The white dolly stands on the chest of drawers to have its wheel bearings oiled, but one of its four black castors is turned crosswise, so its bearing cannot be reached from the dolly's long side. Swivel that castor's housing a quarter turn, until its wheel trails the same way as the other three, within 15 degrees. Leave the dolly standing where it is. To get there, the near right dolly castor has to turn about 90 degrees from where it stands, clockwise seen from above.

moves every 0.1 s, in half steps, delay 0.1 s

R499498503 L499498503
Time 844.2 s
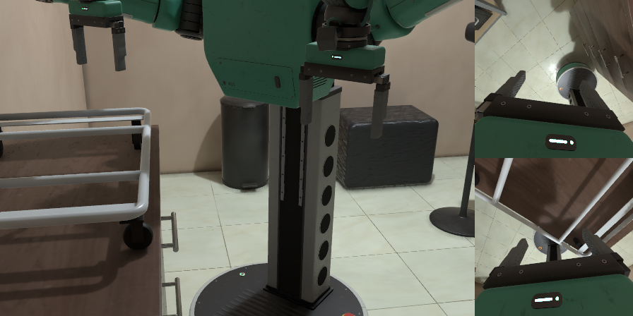C521 R429550524501600500420500560110e380509601 L541562451500600501420499560110e623488490

L499500503
Re502506499 L499508503e495510496
R501498504e503514498 L501518504e496520498
Re505518497 L501526504e494528499
Re505518497 L499528503e494530499
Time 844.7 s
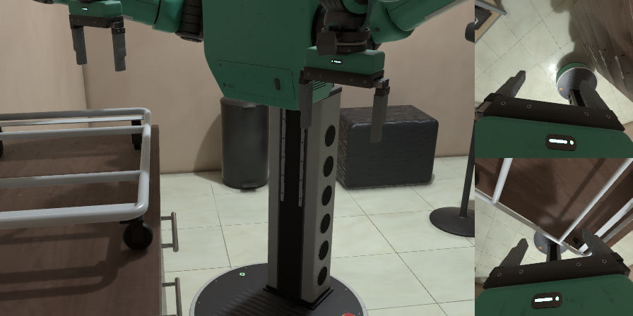C521 R429550524501600501420500560110e381511601 L541564451500600501420499560110e623490490

Re505518497 L499528503e495532496
R499498503e505516497 L499524503e496526498
Re503512498 L501518502e494518499
hold
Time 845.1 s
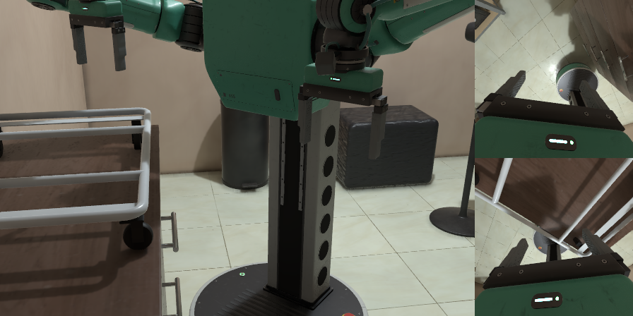C521 R429550524501600501420500560110e382514601 L541570451500600501420499560110e623497490

hold
hold
hold
hold
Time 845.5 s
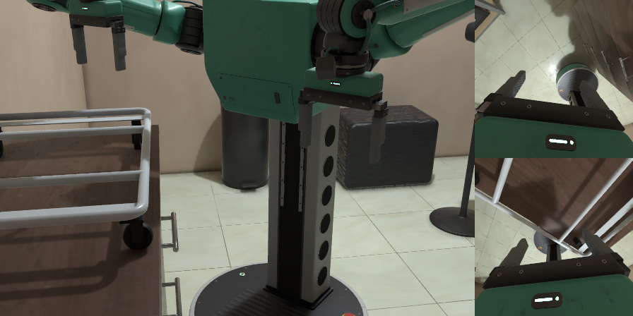C521 R429549524501600500420500560110e382514601 L541571450500600501420499560110e623498491

L482506510496506505460
L461514517493512512460
L441522523490518517460
L428526525486524522460
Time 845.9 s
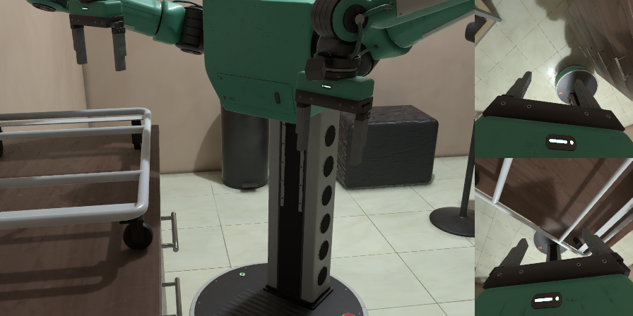C521 R429550524501600500420500560110e382515601 L533575453492600497425496566069e621498489

L422528527484526523460
L420528528485524525460
L418530529485526525471
L420528528485526525500
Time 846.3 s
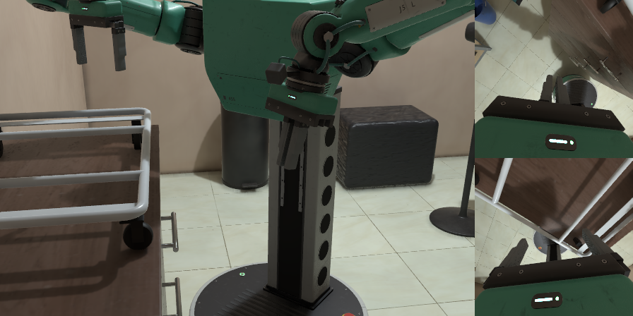C521 R429550524501600500420500560110e382515601 L516581458474596489440493580000e616499485

L422528527485526525500
L420528525485526525500
L420530525485526525500
L419530524485526525500
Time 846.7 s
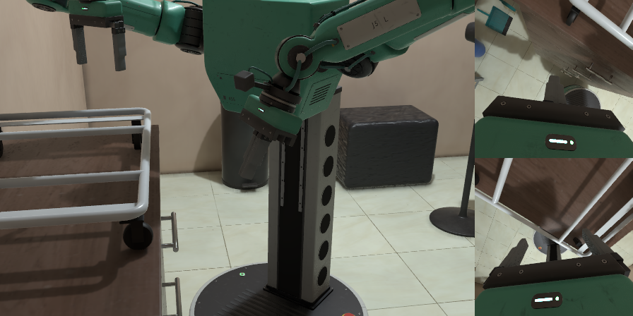C521 R429550524501600500420500560110e382515601 L501587463458590486455493589000e610500481

L419530524485524525500e444518468
L421530523485524525500
L426530519487524523500
L437526514489522520500
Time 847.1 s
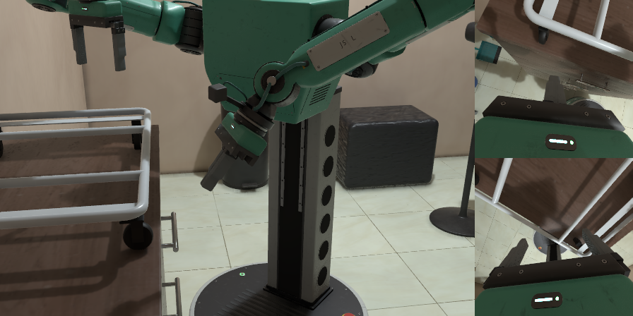C521 R429550524501600500420500560110e382515601 L483595468439578487475497597000e596505474

L451522507491516516500
L467516501492512513500
L482508502
hold
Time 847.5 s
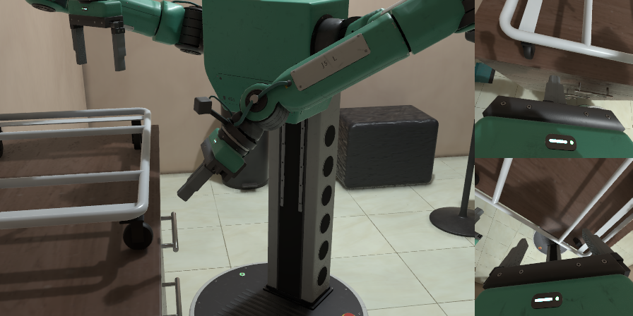C521 R429550524501600500420500560110e382515601 L475599468431572489485500599000e592512469

hold
L501498502
hold
hold
hold
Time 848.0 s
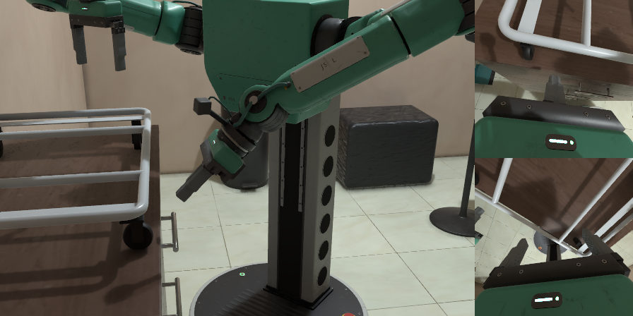C521 R429550524501600500420500560110e382515601 L475599468431572489484500599000e593512469

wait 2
L487508495
L473518485
L464524476500502500500
L464524469
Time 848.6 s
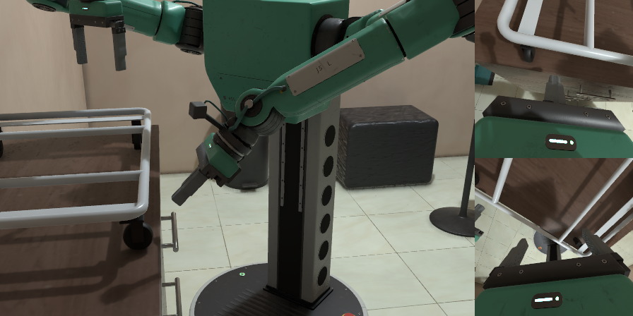C521 R429550524501600500420500560110e382515601 L471601466431572489485500599000e586513468

L468520464
L476516461
L486512461
L492506464500502500500e446462513
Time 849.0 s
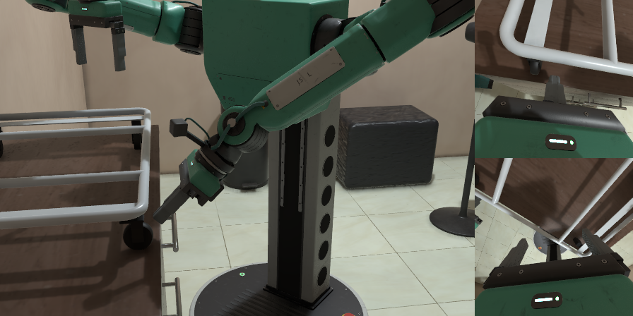C521 R429550524501600500420500560110e382515601 L465606457431572490485500599000e576510467

L499500470e448456516
L504496471498498501500e487492502
L504496473e526538485
L502500474500500500500e534556479
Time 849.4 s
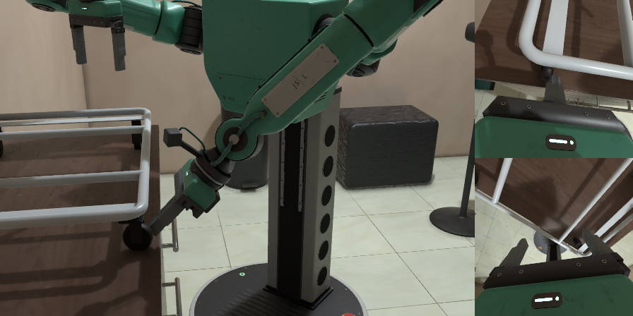C521 R429550524501600500420500560110e382514601 L464606451431572490486500599000e572506469

L496500476e522550483
L493500478e513542487
L489498483
L488496486
